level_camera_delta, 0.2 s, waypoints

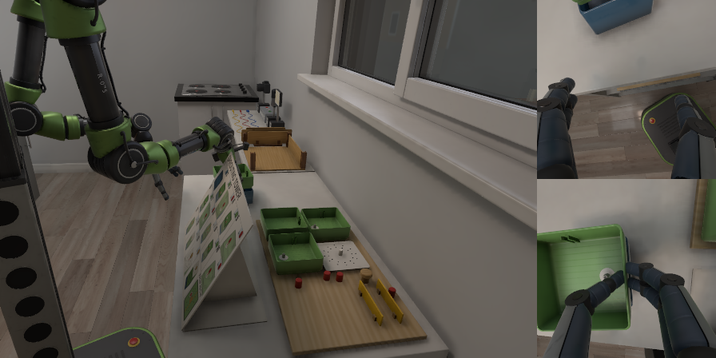R -89 528 1147, 32 93 15, 31 5 -95, 0, tips 0 -8 144, 12 6 146, -12 6 146. L -330 565 1170, 53 84 13, -7 19 -98, 126, tips 0 75 145, 12 -74 147, -12 -74 147. Base. Camera 1513, 2 41 91, 100 -5 0

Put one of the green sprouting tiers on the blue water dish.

R500513499500500501500t500524485i500480490m500479490 L500500500 B500500500
